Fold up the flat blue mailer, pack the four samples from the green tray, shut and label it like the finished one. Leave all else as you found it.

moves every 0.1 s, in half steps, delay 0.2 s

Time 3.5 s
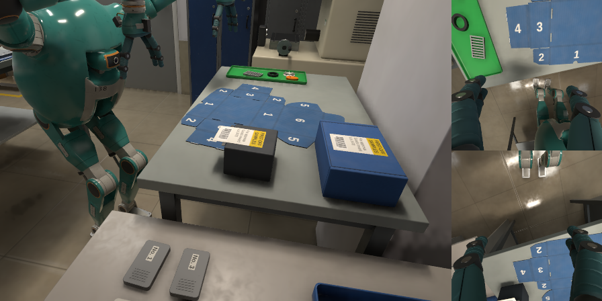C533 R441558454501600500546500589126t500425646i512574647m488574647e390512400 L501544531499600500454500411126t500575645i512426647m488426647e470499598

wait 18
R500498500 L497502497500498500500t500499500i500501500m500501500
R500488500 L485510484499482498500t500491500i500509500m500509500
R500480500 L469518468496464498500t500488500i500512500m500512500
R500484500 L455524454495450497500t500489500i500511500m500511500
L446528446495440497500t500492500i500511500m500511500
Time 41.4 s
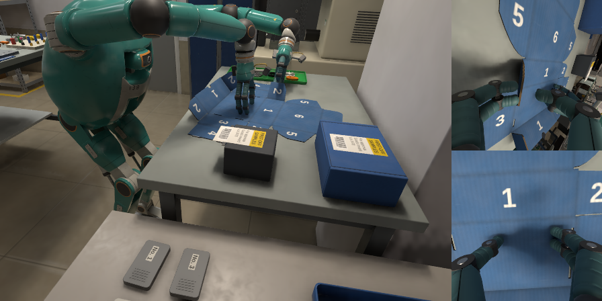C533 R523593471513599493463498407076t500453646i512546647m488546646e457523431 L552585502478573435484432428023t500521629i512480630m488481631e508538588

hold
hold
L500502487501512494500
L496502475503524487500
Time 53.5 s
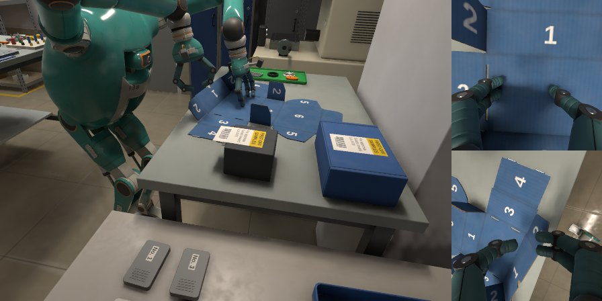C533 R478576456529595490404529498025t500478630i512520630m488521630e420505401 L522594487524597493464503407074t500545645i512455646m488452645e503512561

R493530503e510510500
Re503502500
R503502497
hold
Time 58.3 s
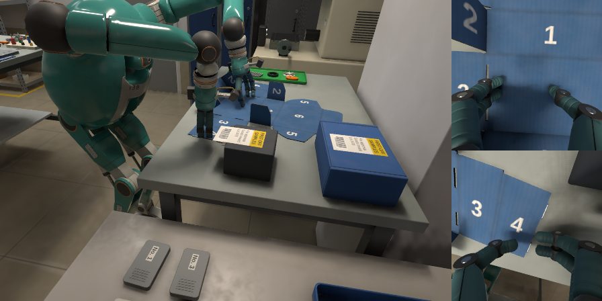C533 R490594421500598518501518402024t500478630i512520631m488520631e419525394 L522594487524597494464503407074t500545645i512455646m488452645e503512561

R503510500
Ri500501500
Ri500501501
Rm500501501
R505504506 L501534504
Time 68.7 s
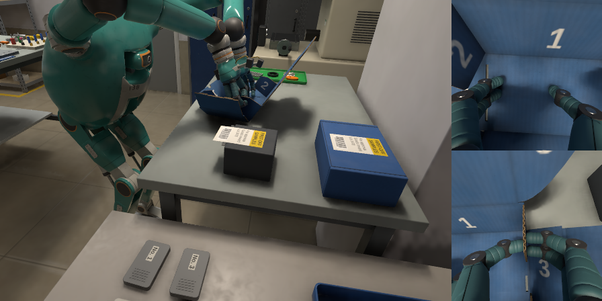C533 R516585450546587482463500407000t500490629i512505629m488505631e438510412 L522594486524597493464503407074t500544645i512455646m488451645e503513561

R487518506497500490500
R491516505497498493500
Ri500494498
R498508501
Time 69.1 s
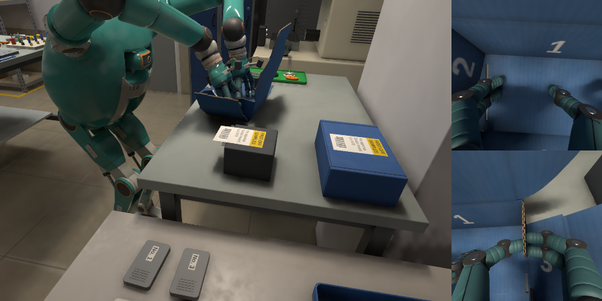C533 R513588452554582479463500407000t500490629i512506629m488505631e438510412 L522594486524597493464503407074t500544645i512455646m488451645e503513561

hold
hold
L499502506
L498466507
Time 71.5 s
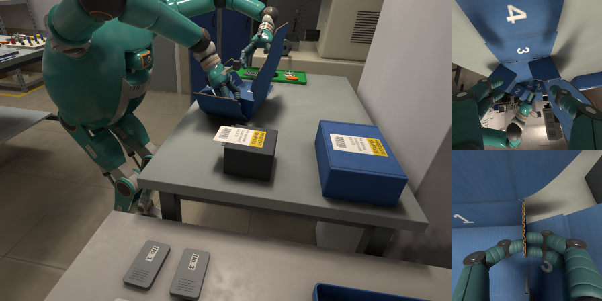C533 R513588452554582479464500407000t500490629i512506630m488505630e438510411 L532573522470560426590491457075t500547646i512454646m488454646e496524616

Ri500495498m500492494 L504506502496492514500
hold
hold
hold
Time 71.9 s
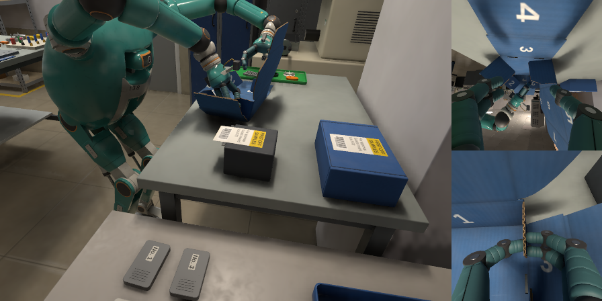C533 R513588452554582479464500407000t500491629i512506630m488506630e438510411 L533575522469553421593501463075t500547646i512454646m488454646e497527617

hold
L498500501
hold
L498500501
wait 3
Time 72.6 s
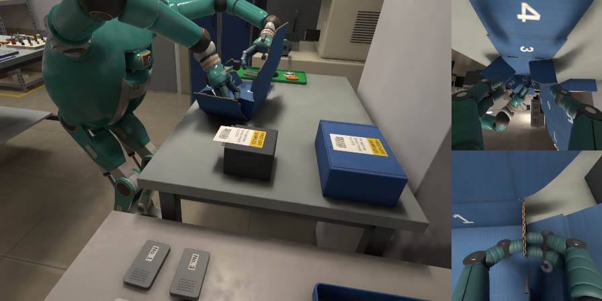C533 R513588452554582479464500407000t500491629i512506630m488506630e438510411 L533575523469553421593501463075t500547646i512454646m488454646e496526617

Lt500503500i500497500m500496500
Lt500518499i500482499m500482499
Lt500537493i500462494m500462494
Lt500545484i500456487m500457487
Lt500536481i500463483m500463483
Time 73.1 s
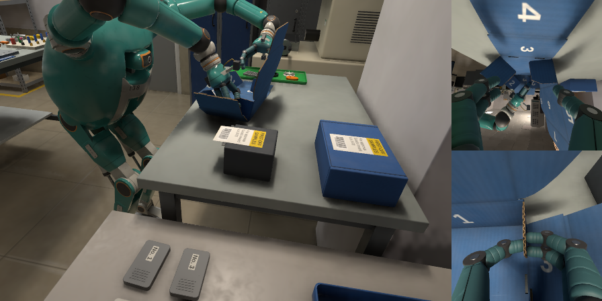C533 R513588452554582479464500407000t500491629i512506630m488506630e438510411 L532575523469553421593501463112t500565645i512436646m488436646e496526617

Lt500521486i500478486m500478486
Li500489492m500489492
hold
hold
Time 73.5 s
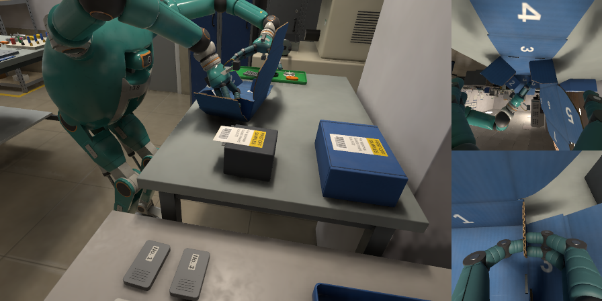C533 R513588452554582479464500407000t500491629i512506630m488506630e438510411 L532575523469553421593501463126t500600628i512400630m488401631e496526617

R498508501499500498500 L492514491500502500500
R497510500497500497500 L484528480500504500500
R497510500499500496500 L476540470502504499500
R497510500499500496500 L472546466502504499500
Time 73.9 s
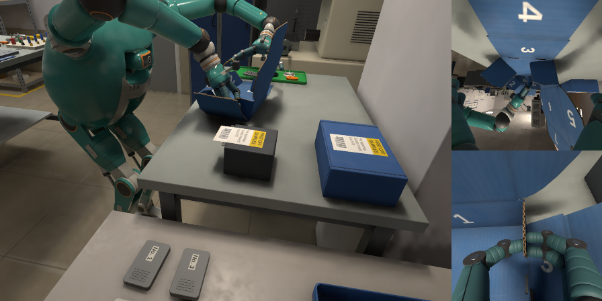C533 R513588452555580478464500407000t500491629i512506630m488506630e438511411 L531578520467553422592501462126t500602626i512398629m488400630e497528616

R497510500 L473548463500504500500
R497510500499500498500 L474546462500504500500e514510476
L477540462e512510477
L484532464
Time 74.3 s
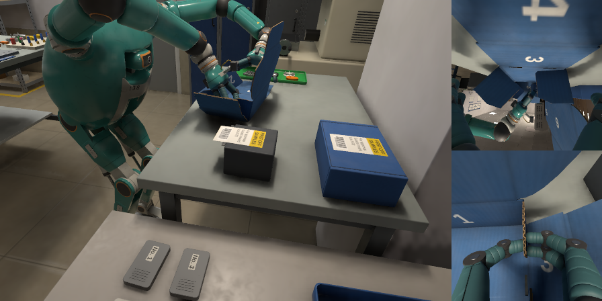C533 R512588452558578478464501407000t500491629i512506630m488506630e438511411 L524588512465553423591501459126t500602626i512398629m488400630e500531612

R500508500500500503500 L487524472
L491516479
hold
L499504496
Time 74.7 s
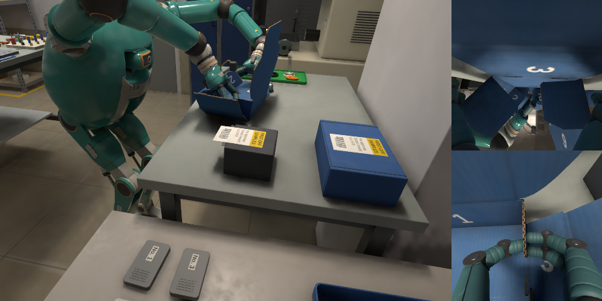C533 R512589452558578478463500407000t500491628i512506630m488506630e438511411 L521593506465554423591500459126t500602626i512398629m488400630e502534608

hold
L500500500
Lt500496503i500505503m500505503
L503500500t500488510i500513508m500513508
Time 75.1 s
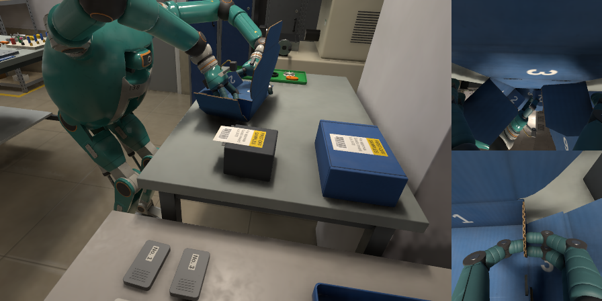C533 R512589452558578478463500407000t500491628i512506630m488506630e438511411 L521594505465554423591500459126t500602626i512398629m488400630e502534608

Rt500507496i500495499m500491493 Lt500488510i500513508m500513508
L503500497498500501500t500502498i500512508m500499499
L505500496i500512508
L505500496t500492505i500504502m500507504
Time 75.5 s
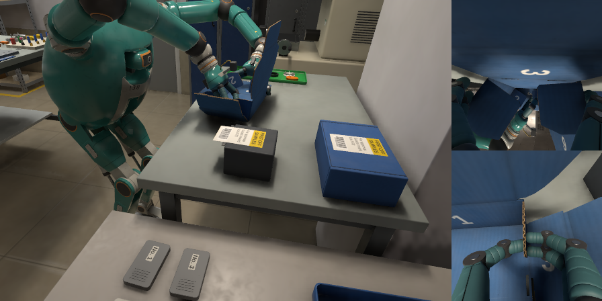C533 R512589452558578478463500407000t500491628i512506630m488506630e438511411 L521594506465553423591500459126t500594633i512412637m488409636e502534608

L505498496500498500500t500482512i500507503m500516509
L505496496t500476513i500511503m500521510
L506496495500496500500t500482509
L504498492t500482508i500513505m500519508
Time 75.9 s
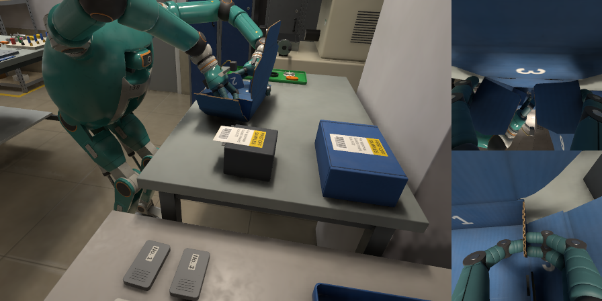C533 R512589452558578477463500407000t500491628i512506630m488506630e438511411 L523593505466553422591500460126t500584639i512422642m488415639e503534607

L504498492500498500500t500484507i500514506m500517508
L504498492500498500500t500486506i500514506m500517508
Ri500493497m500491494 L504498492t500489505i500511505m500515507
L504496492500498500500t500493504i500507504m500512506
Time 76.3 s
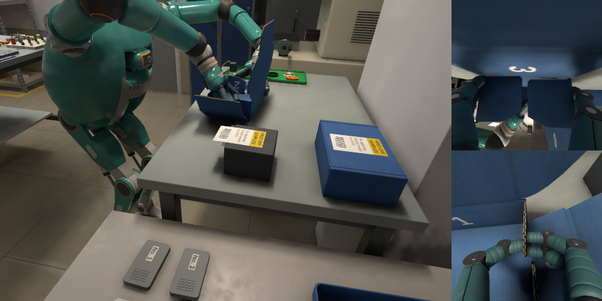C533 R512589452557579477463500407000t500490629i512507631m488505629e438511411 L523592504467553422592501461126t500577643i512427645m488419642e503534607

L504496492t500497502i500504503m500510505
L502496490t500499500i500503501m500508503
L501496492t500500499i500501500m500507503
Lt500501500i500499500m500506503
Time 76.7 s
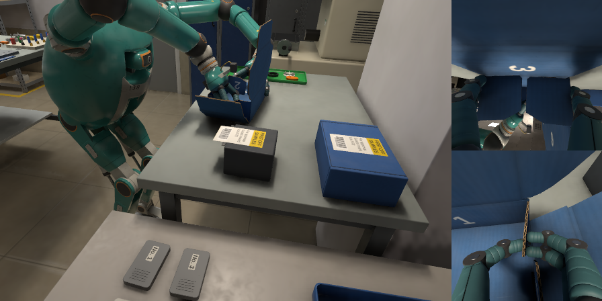C533 R512589451557579477463500407000t500490630i512508631m488505629e438511411 L524592503466553422592501461126t500578644i512427646m488418643e503534606

L501498494t500501500i500499500
Lt500501500i500498500m500506503
Rt500508494i500491495m500493495 Li500498499
Lt500502499i500495497m500504501
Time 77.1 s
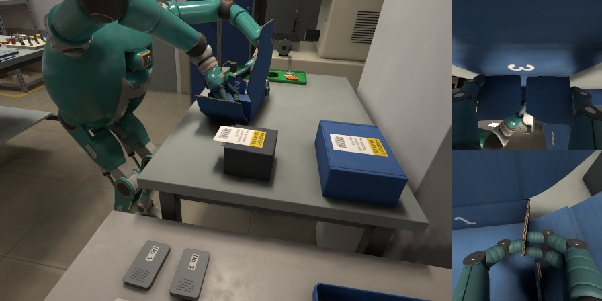C533 R513589451557579477463500407000t500490630i512508632m488505629e438511411 L524592502467553422592500461126t500579643i512424646m488417642e503534605

Li500495497m500504502
Li500495497m500505502
Lm500506503
hold
R500500500500500500500 L500500500500500500500i500501501m500507503
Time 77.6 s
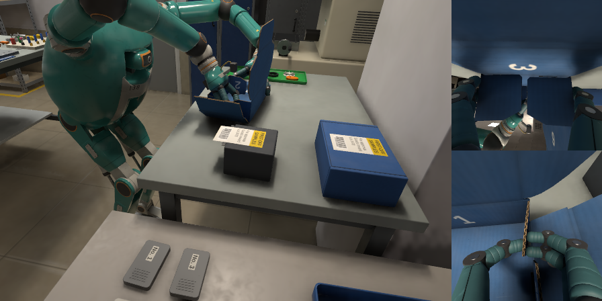C533 R512589452557579477463500407000t500490630i512507631m488505629e438511411 L524591502467553422592500461126t500581642i512419642m488417642e503534605

hold
Rm500493497 Lm500507503
Lm500507503
Lt500498501
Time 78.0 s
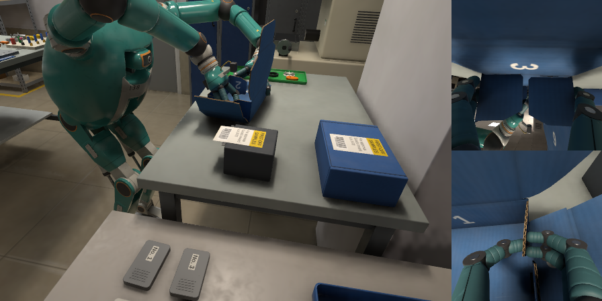C533 R512589451557579477462500407000t500490629i512507631m488505629e438511411 L524591502466553422592500461126t500582642i512419643m488419642e503534606

hold
L499498498500496500500m500507504
Lm500508504
L499498498t500498501
Ri500491494m500494497 Lt500498501
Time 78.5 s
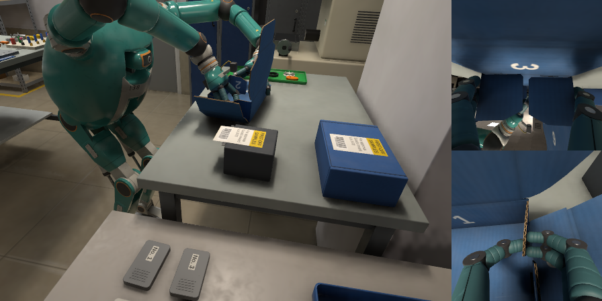C533 R512589451557579477462500407000t500490630i512507631m488505629e438511411 L524591502467553422592500462126t500582642i512419643m488418643e503533606

Lt500497501m500509504
hold
Lt500504497i500495496m500503500
Lt500515489i500486490m500492494
L500500497t500522482i500480487m500482488
L497500497500498500500m500479486
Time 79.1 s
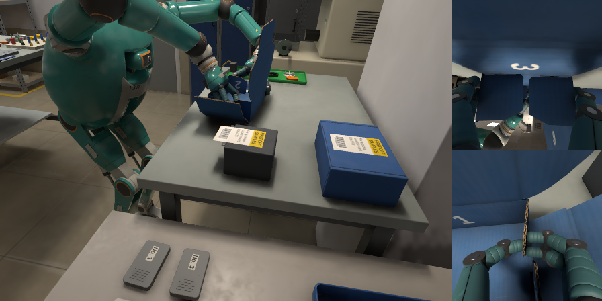C533 R512589451557579477462500407000t500490629i512506631m488505629e438511411 L524591502467553422592500462126t500586638i512415640m488417641e503533606

L497500497500496500500t500508493m500483487
L497500497t500501499m500490491
L496500498m500493493
Rt500509494m500495498 L495502497500498500500m500493493
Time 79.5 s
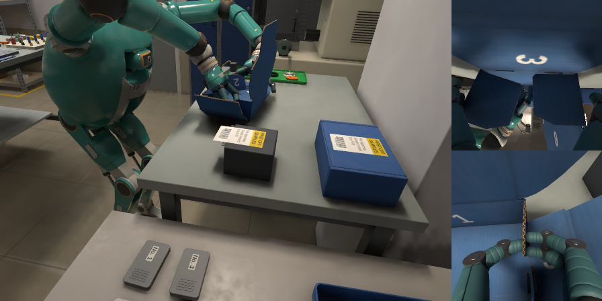C533 R512589452557579477463500407000t500490629i512506631m488505629e438511411 L523591502469553421593500463126t500601626i512399630m488399630e503533606

L496502495
L496500495500496500500
L496500495
L495502494502496499500
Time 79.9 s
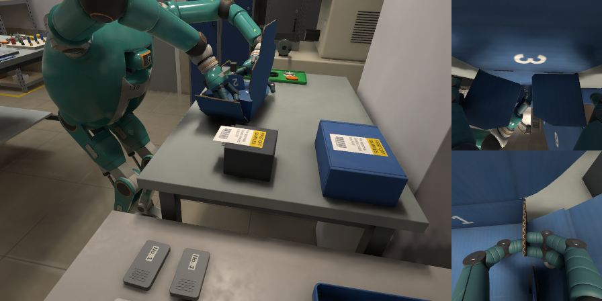C533 R512589452557579477463500407000t500490629i512506631m488505629e438511411 L522591501470553421594500465126t500601626i512399630m488399629e503533607

L495502494
L495500494500496500500m500493494
L498500494
L498500494
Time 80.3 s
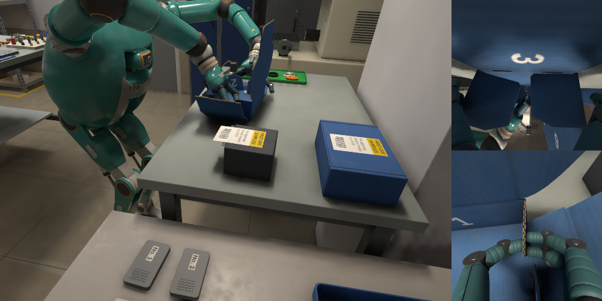C533 R512589451557579477463500407000t500490629i512506631m488505629e438511411 L521591500471553420594500466126t500601626i512399630m488397628e502532607

L496500495500498500500m500498498
Lm500501500
Lm500502501
Lm500502501
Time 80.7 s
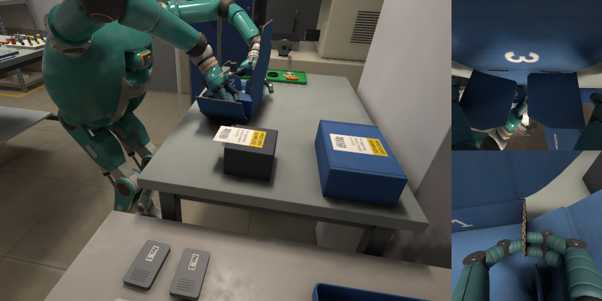C533 R512589451557579477463500407000t500490629i512506631m488505629e438511411 L520591500472553420594500467126t500601626i512399630m488394625e502532607

Lm500500499
hold
hold
hold
